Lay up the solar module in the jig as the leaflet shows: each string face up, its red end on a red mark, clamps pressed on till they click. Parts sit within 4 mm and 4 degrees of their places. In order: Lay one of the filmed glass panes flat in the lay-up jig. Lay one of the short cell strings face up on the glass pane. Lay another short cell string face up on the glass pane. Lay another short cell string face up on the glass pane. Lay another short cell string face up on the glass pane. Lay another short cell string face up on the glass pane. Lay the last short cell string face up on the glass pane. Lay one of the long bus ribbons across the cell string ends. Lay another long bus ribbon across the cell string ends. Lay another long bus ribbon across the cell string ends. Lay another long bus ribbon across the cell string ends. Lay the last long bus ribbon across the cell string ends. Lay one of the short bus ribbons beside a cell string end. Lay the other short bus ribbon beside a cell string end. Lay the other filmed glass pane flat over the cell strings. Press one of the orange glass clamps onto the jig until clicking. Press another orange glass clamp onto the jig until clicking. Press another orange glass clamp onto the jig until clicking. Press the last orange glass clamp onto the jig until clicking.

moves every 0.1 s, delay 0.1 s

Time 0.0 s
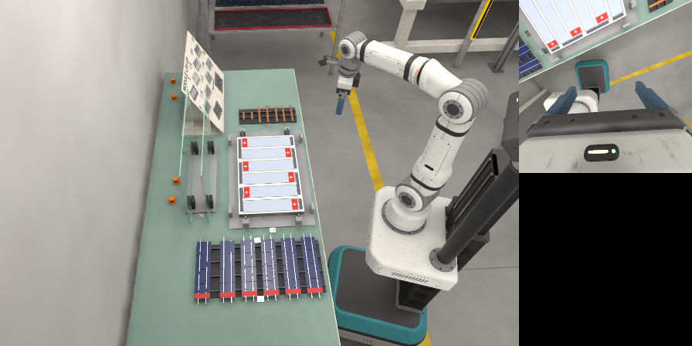C552 R571741515500600500527499596110e630676445

hold
B500500497
B501500489
B503500477
R500500501 B504500462
B505500448
B506500433
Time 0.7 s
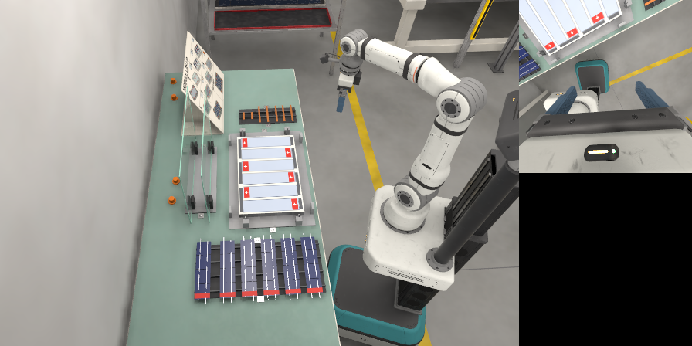C552 R574741520500600500532499595110e629677446

R501500500 B508499421
B509499409
R500501502 B509500399
B509499392
B512496387
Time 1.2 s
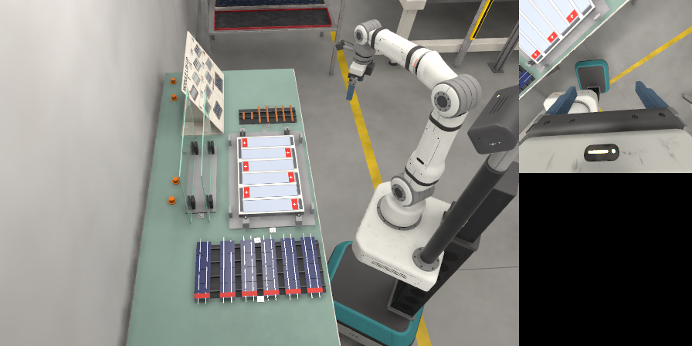C552 R591741535500600501553499585110e627677451

B511498387
R500500500500501500500 B509500387
B510497389
R500500502500500500500 B511494397
R499504508 B505499405
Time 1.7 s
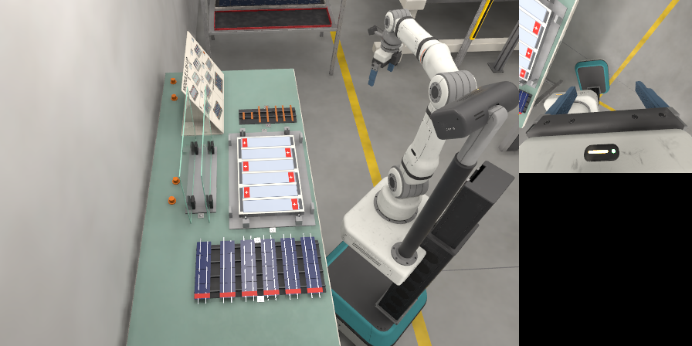C552 R617742553500600499577500564110e626676459

B504497412
B508491431
B507493443
R498501500 B505496454
B503494465
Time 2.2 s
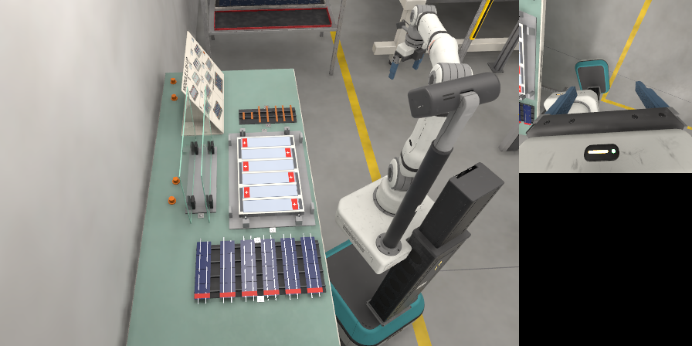C552 R637741554501600500589499546110e626677463

R501501502 B501493477
B499493488
R497498497 B500493502
B501493516
B503493533
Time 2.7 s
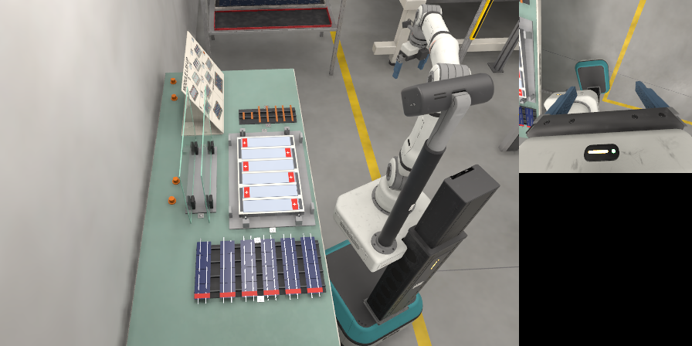C552 R639741556501600500590499543110e626677465

R499500500500499500500 B505493553
B507494572
R499500500 B510494587
B512495601
B513495613
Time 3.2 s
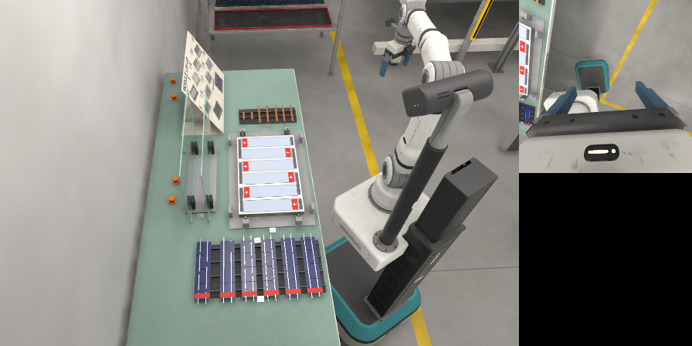C552 R621741560501600500583499556110e621676468

R500500500 B513496624
B515498629
B516499634
R498500499 B516499633
B515499631
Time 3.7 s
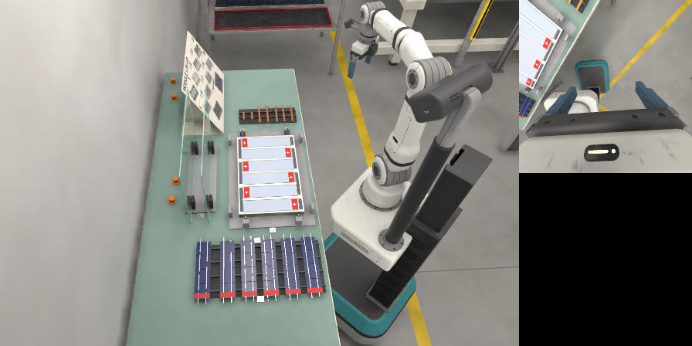C552 R587741559501600500564499577110e614676471

B517503624
B515502616
B511500605
R507499502 B511503587
B510506567
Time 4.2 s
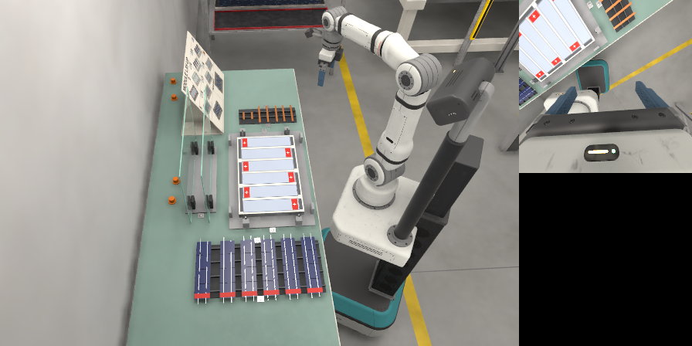C552 R557741549500600500540500592110e605676471

R496501499 B507504553
B505504538
R503499501 B503506522
hold
R503500502
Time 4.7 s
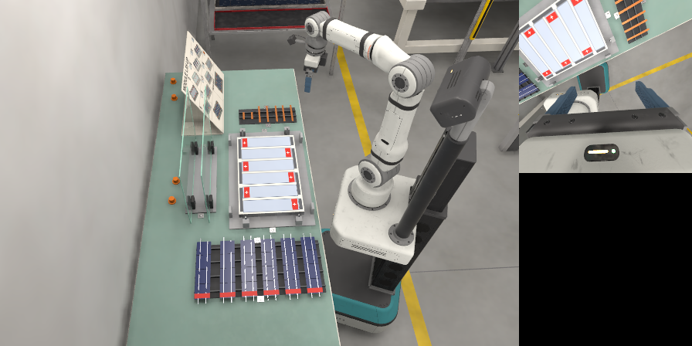C552 R546741544501600501531499595110e603677471

hold
hold
hold
hold
hold
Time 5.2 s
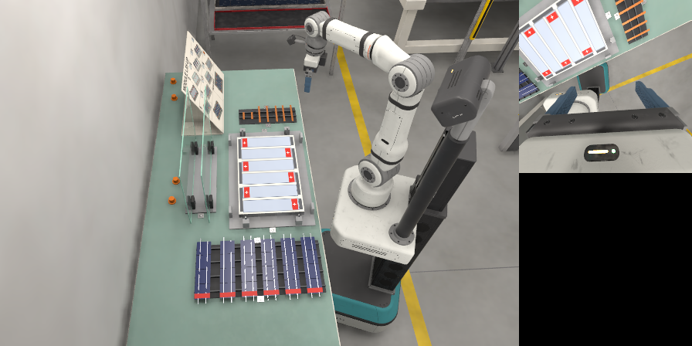C552 R546741544500600500530499595110e603676471

hold
hold
B500500500
R500502500
R499509500e500509500
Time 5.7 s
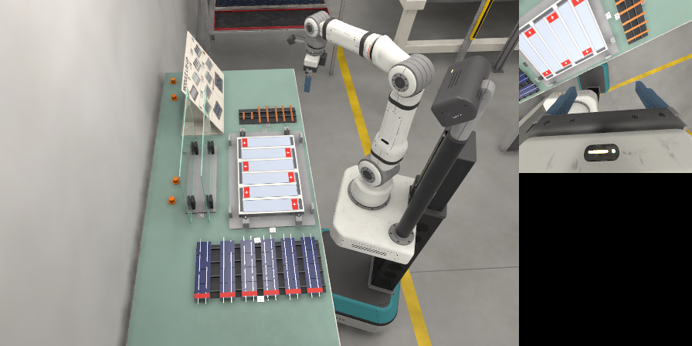C552 R545742544500600500530499595110e602676471

R501518500e500518500
R501524500e500523500
R499527500e500522500
R500525500e500521500
R500521500e500521500
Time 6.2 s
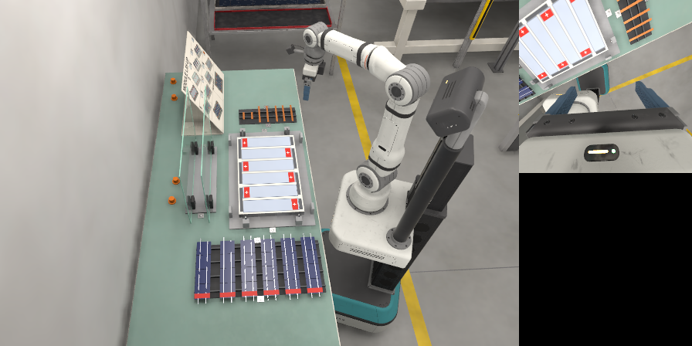C552 R546754544500600500530499595110e602687471

R500518500e500521500
R500514500e500521500
R500507500e500513499
hold
hold
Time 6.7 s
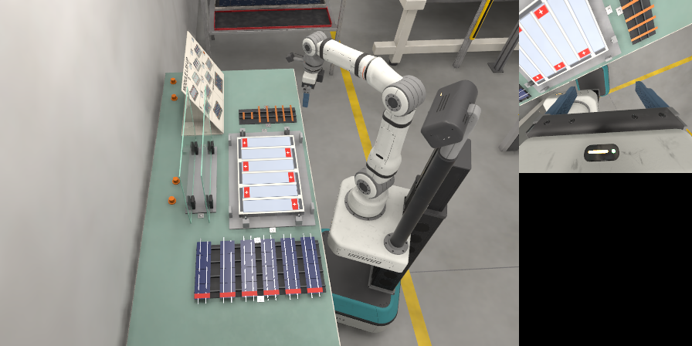C552 R546759544500600501530499595110e603695471

hold
hold
R494499497500502500460
R486498493500505500460
R473496486500509500460
R462495481500513500460
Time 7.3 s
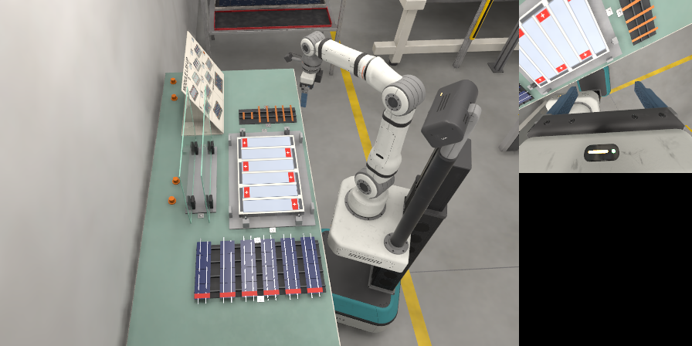C552 R542759542500600501535499594097e601695472

R455494477500516500460
R452493476499517500460
R451493475499517501460
R450493475500518501460
R450493475500518500500
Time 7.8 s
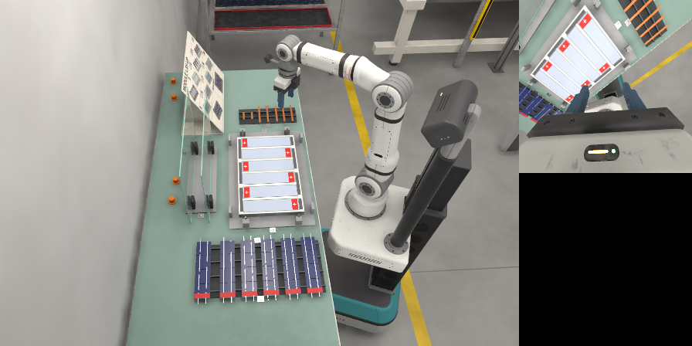C552 R520756532501600500558499581057e594695477

R450493475499517500500
R450493475499517501500
R451493475500517501500
R451493475500517501500
R451494475499518501500
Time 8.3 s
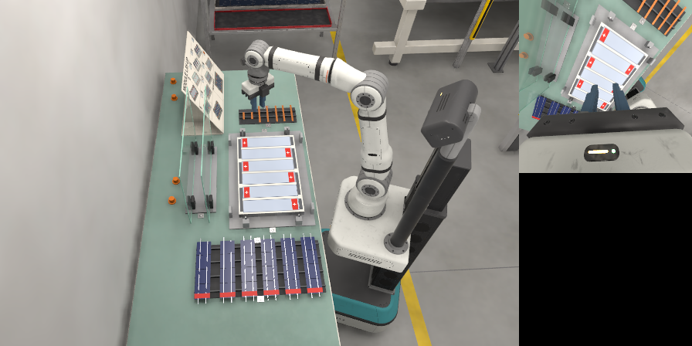C552 R492751517501600501583499556026e574700481

R451494475499518501500
R451494475500517500500
R451495475500517500500
R451497475500517500500
R452499476499517501500
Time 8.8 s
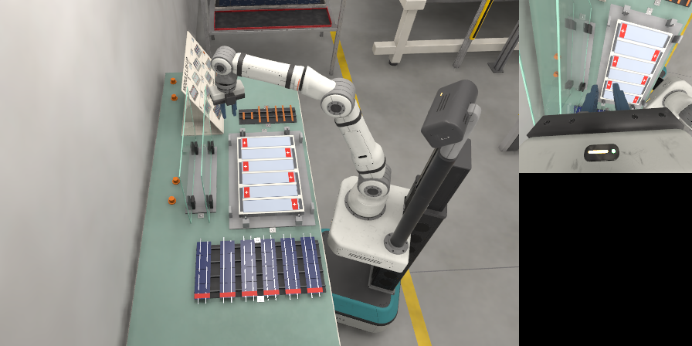C552 R465748504501600500596499527026e550711482

R454501478499516501500
R465501483500512500500
R478501489500507500500
R490500495500504501500
hold
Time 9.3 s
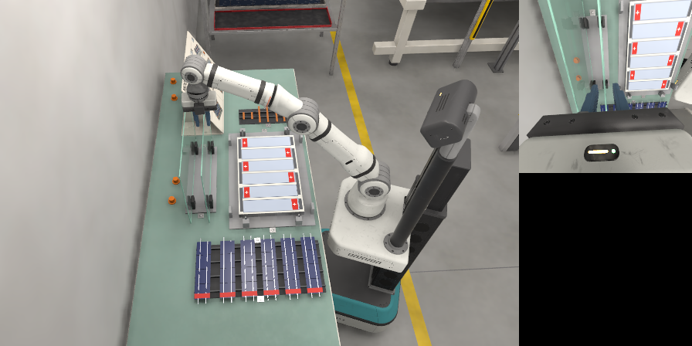C552 R447748495500600500600500506026e530727481

hold
hold
R500503502
R501507504
R502514506
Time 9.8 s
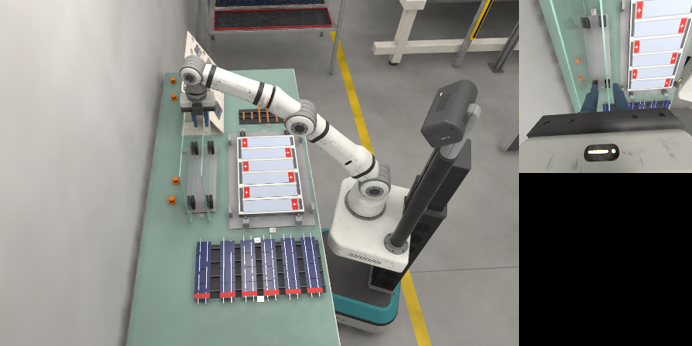C552 R447749496500600500600500505026e532726481

R502519507500500501488
R502522505
R501522503
R500517501
R500511501
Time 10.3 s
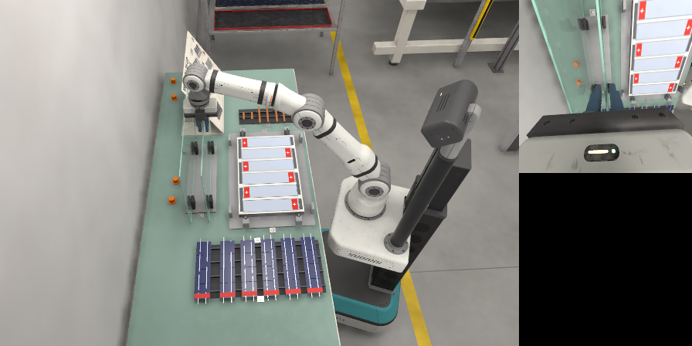C552 R447760498499600500600501505014e537721482

hold
hold
R500500500
R500500500500500500486
hold
hold
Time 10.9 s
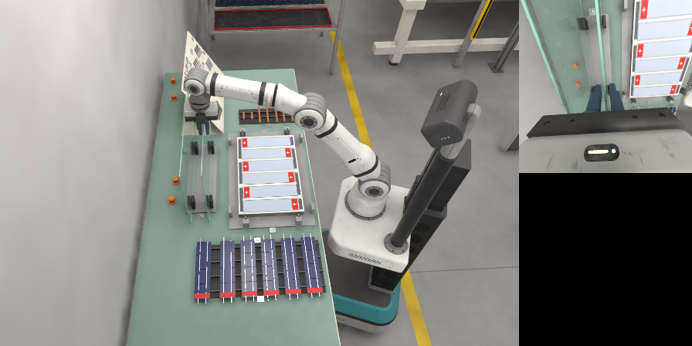C552 R447762498499600500600501505008e537721482

hold
hold
hold
R501493500
R501486500
R501475500
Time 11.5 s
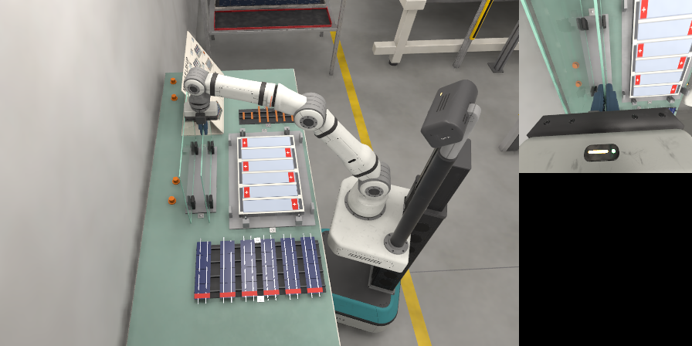C552 R447761498499600500600501505003e537721482

R502468499
R502464499
R503468500
R509479501
R518490501501500498500
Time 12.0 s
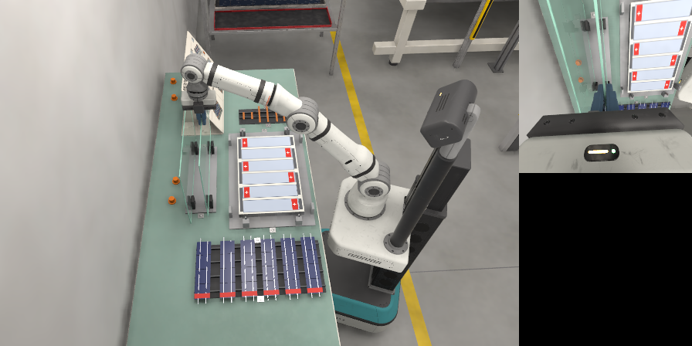C552 R448747498500600500600500505003e532726483

R535492502501500495500
R549493502500500493500
R557496503500500492500
R560498503501500491500
R559500503501500491500
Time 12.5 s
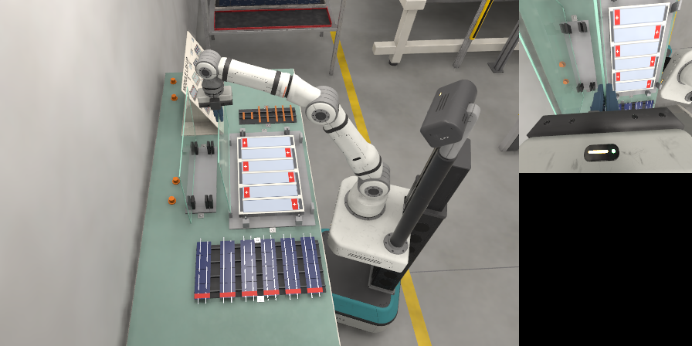C552 R470746500510599501599490505003e554708480

R558501504500501492500
R558501504500501492500
R557502504500500491500
R554503503500500491500
R551503503500500492500
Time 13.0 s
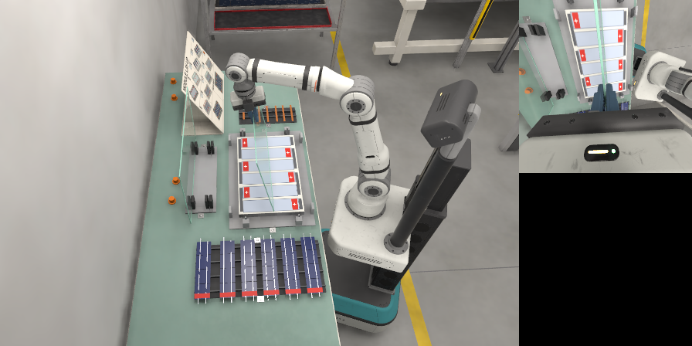C552 R500750501524597501597476505003e577699477

R544504503501500493500
R536506503501500493500
R522507502
R510505501
R503501500500500498500
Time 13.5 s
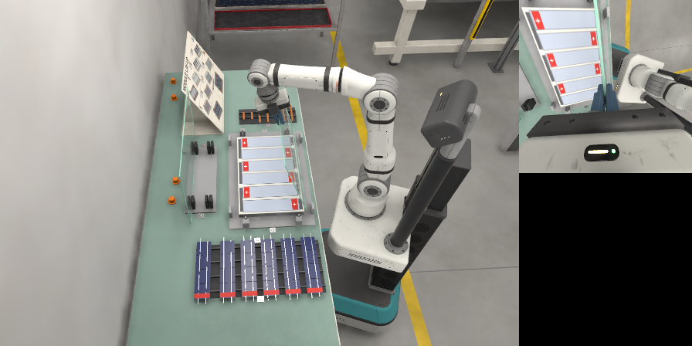C552 R518754502532595502594468505003e588696474

R501498500
R500497500500500497500
hold
hold
R502501499
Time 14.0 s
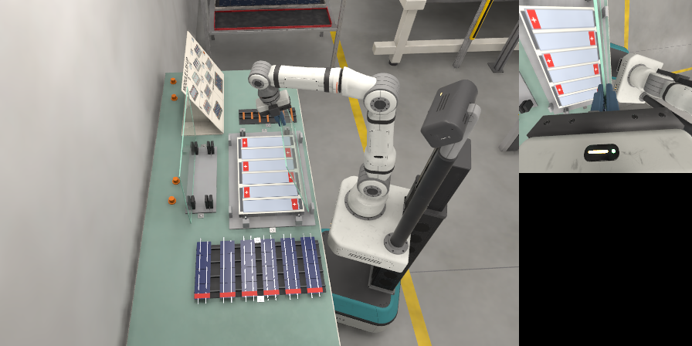C552 R518755502534594502594466505003e587696475

R503507499
R505514498500501497500
R506519498
R506518499
R505513500
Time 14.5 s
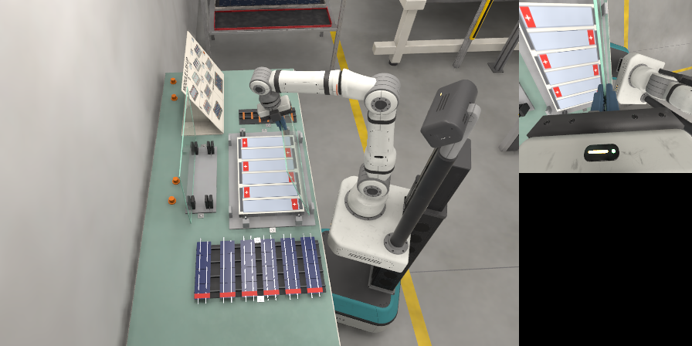C552 R520763502534594502594466504003e588696474

R504506500
R502502499
R501499499
R502502500501500499515
R502502500501500500509
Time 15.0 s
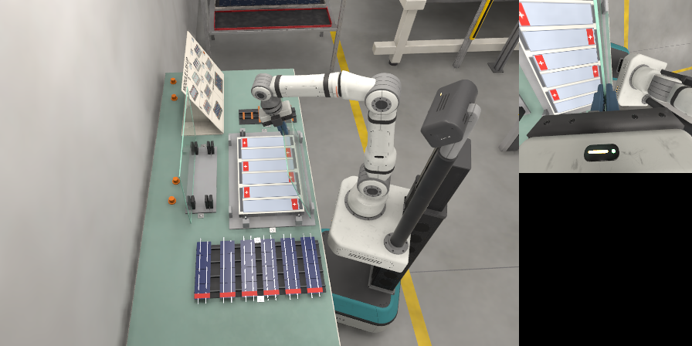C552 R521766502535594502594465504003e589696474

hold
R501501500500500499500
hold
hold
hold
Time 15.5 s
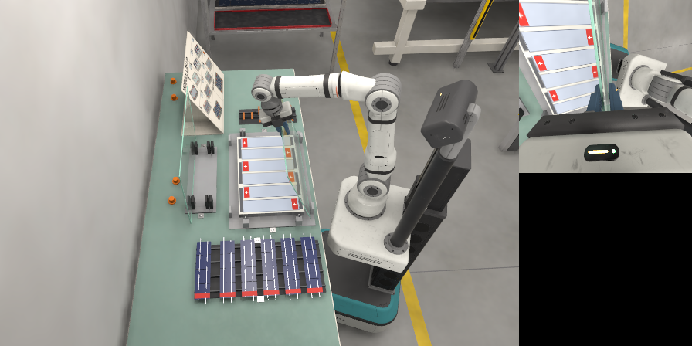C552 R522767502535594502594465504012e589696474

R495501499500500498505
R489502499500500495515
R479507499500500492500
R471512498500500490531
R464518498501500492500
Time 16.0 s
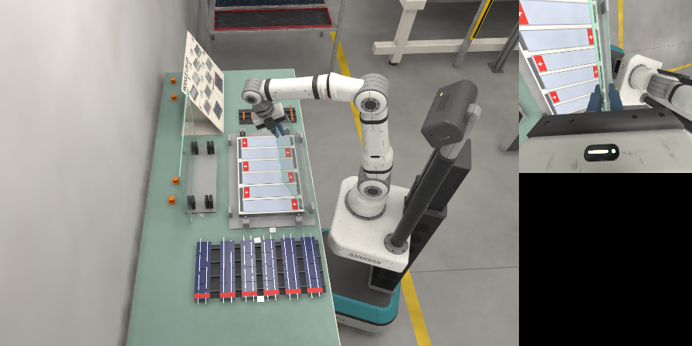C552 R514770501545589502589455504012e575699477

R460524497501500495500
R460528497
R460532497
R462536498
R465539498
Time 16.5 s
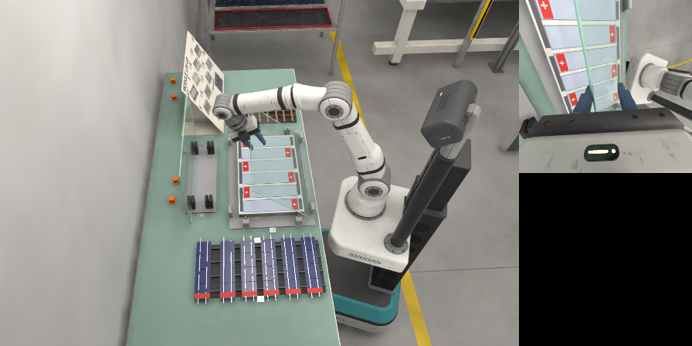C552 R493785500549587503587451504044e551710480

R469540498
R475540498
R481538499
R485535499
R490531499
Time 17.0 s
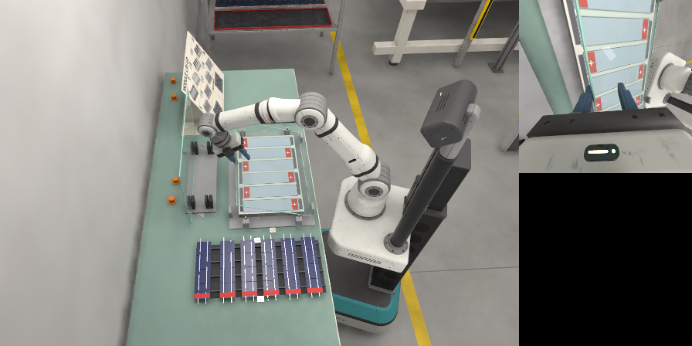C552 R480806499549587503587451504044e536722482

R493527499
R496519500
R498511500
R499505500
hold
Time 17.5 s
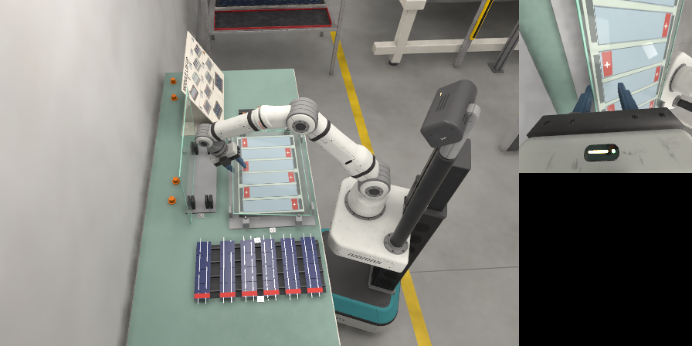C552 R477816499549587503587451504044e532726482

hold
hold
R501500501
R501503502
R501508503500501501500
R501512503
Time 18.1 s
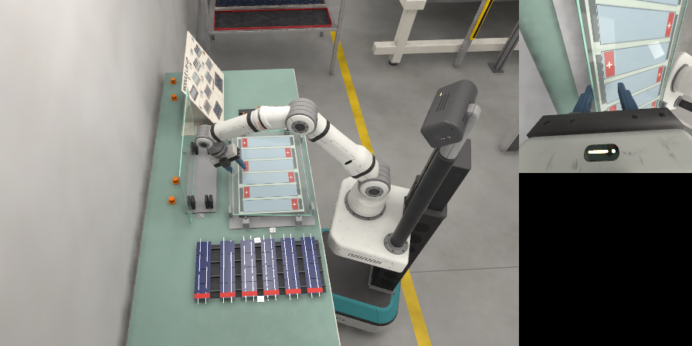C552 R477817499549587503587451504044e531727483

R501513502500500501500
R501511501
R501507501
R501503501
R501500501
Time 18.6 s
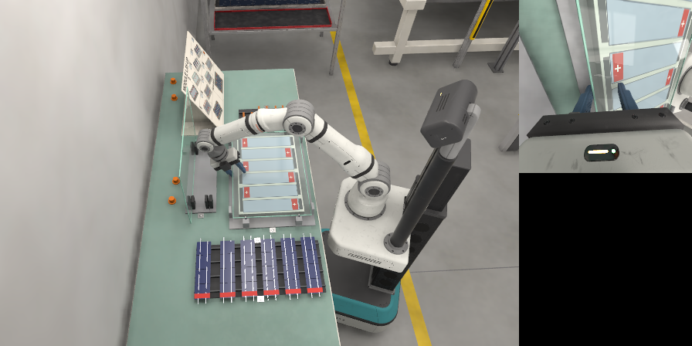C552 R476824500548588503588452504044e529729483

hold
hold
R499497501
R497493501
R495487500500500502500
R495481500500500504500
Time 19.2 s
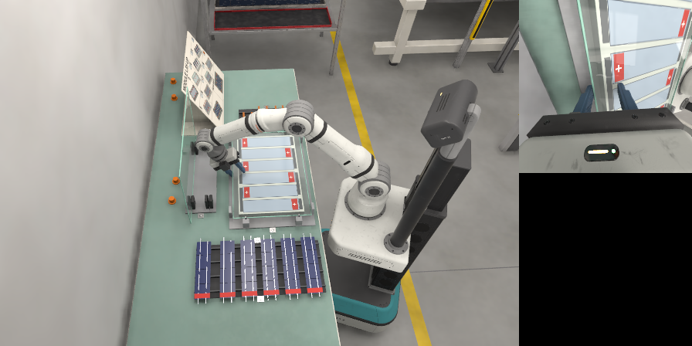C552 R476822500548588503588452504044e529729483

R499474500499500508500
R504470500499500512500
R509470500499501515500
R509473500499500515500
R507479501500500512500
